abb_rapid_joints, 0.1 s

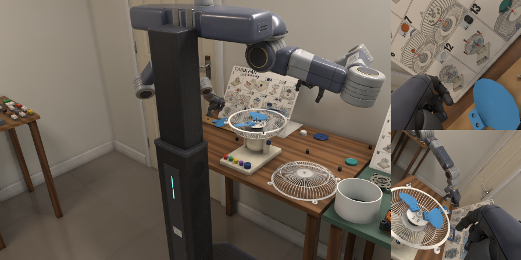R joints 84 79 -93 103 131 -73 -78, 362 -220 314, 1 29 -96, 3 96 29, 51, tips 15 2 124, 15 92 126, 6 43 74, -10 40 66, -22 39 60. L joints 92 41 -116 94 3 -49 31, 443 342 53, 1 29 -96, -100 1 -1, 27, tips 16 -17 107, 16 -76 107, 7 -43 74, -10 -40 66, -22 -40 59. Torso joints 713. Base. Camera -843 -822 811, 63 64 -44, 69 -72 -6
T_ROB_R: MoveAbsJ [83.8,79.2,-92.8,102.6,131.1,-72.8,-77.8], vmax, fine, tool0;
T_ROB_R: g_MoveTo 51.3;
T_ROB_R: Set_thumb [15.3,1.6,124.2];
T_ROB_R: Set_index [15.4,92.4,125.7];
T_ROB_R: Set_middle [6.3,43.3,74.3];
T_ROB_R: Set_ring [-9.8,40.4,66.2];
T_ROB_R: Set_little [-21.6,38.7,59.6];
T_ROB_L: MoveAbsJ [92.4,40.6,-116.1,93.7,2.6,-48.9,31.0], vmax, fine, tool0;
T_ROB_L: g_MoveTo 27.1;
T_ROB_L: Set_thumb [16.4,-17.4,106.5];
T_ROB_L: Set_index [16.3,-75.9,107.4];
T_ROB_L: Set_middle [6.6,-43.1,74.5];
T_ROB_L: Set_ring [-9.7,-40.4,65.6];
T_ROB_L: Set_little [-21.8,-39.5,59.3];
Set_torso [712.6];
Set_base [0.0,0.0,0.0];

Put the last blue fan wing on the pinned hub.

T_ROB_R: g_MoveTo 51.9;
T_ROB_R: Set_thumb [15.3,0.8,124.8];
T_ROB_R: Set_index [15.5,92.6,125.7];
T_ROB_R: Set_middle [6.3,43.4,73.9];
T_ROB_R: Set_ring [-9.9,40.5,66.6];
T_ROB_R: Set_little [-21.4,38.7,59.7];
T_ROB_L: MoveAbsJ [92.1,39.7,-116.3,92.4,1.3,-48.5,31.3], vmax, fine, tool0;
T_ROB_L: Set_index [16.4,-76.3,107.4];
T_ROB_L: Set_middle [6.6,-43.2,74.1];
T_ROB_L: Set_ring [-9.7,-40.4,65.3];
T_ROB_L: Set_little [-21.7,-39.7,59.0];
